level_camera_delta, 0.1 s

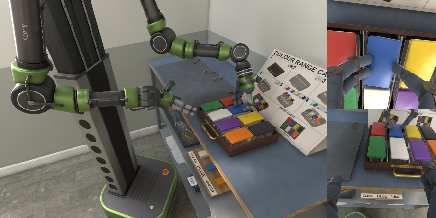R 55 515 699, 80 56 23, 37 -14 -92, 126, tips 0 -75 145, 12 74 147, -12 74 147. L 317 554 718, 0 100 0, 32 0 -95, 33, tips 0 26 145, 12 -24 146, -12 -26 147. Base. Camera 643, -5 60 79, 100 9 0

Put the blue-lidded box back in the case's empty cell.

R501500500t500500500i500500500m500500500 L500491500500500500499t500500500i500500500m500502500
